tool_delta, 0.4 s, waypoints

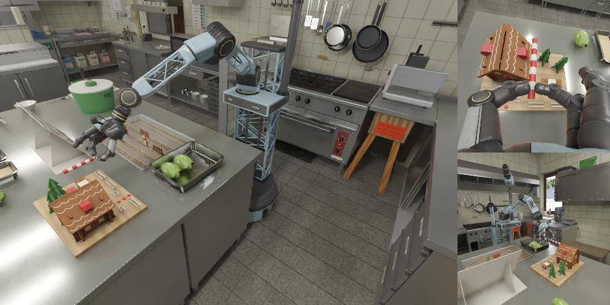R -529 563 766, -50 71 -49, -77 -11 62, 6, tips 0 -18 159, 30 95 176, 0 11 160, -30 101 174. Base. Camera 794, 2 57 82, 100 -3 0

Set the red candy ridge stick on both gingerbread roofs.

R551442530501503500494t500507496i500500500m500489493r500500500 B500500500
